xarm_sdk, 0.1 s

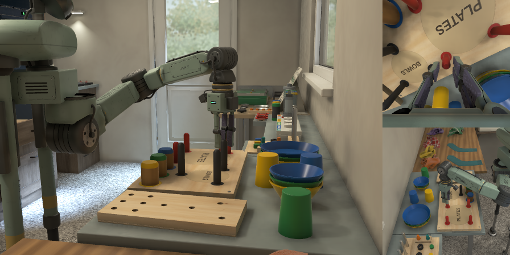R 651 75 95, 0 0 -100, 71 71 0, 30. Base. Camera 501 -1107 351, 5 98 -18, 100 -5 -1
arm.set_servo_cartesian([650.5, 75.1, 94.9, 180.0, 0.1, 134.9])
arm.set_gripper_position(213)
base.move(0.0, 0.0, 0.0)

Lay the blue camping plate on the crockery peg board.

arm.set_servo_cartesian([659.5, 74.6, 121.9, 178.9, 0.5, 134.4])
arm.set_gripper_position(143)
